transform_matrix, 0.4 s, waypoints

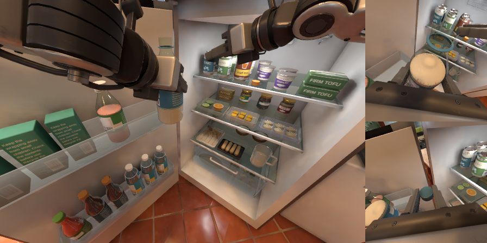R 509 -161 147, 81 43 -39, 47 -88 0, 31. L 432 -22 90, 76 -38 -53, -44 -90 0, 69. Camera 127 -13 202, 80 -12 -59, -14 -99 0
right matrix: 0.347 0.469 0.812 0.509 0.185 -0.883 0.432 -0.161 0.919 0.000 -0.393 0.147; gripper: 0.031
left matrix: 0.474 -0.442 0.761 0.432 -0.233 -0.897 -0.376 -0.022 0.849 0.001 -0.529 0.090; gripper: 0.069

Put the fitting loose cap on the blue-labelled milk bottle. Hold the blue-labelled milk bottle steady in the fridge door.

right matrix: 0.316 0.645 0.696 0.454 0.264 -0.764 0.588 -0.112 0.911 -0.002 -0.412 0.207; gripper: 0.018
left matrix: 0.395 -0.662 0.637 0.404 -0.349 -0.750 -0.563 -0.045 0.850 0.000 -0.527 0.090; gripper: 0.056
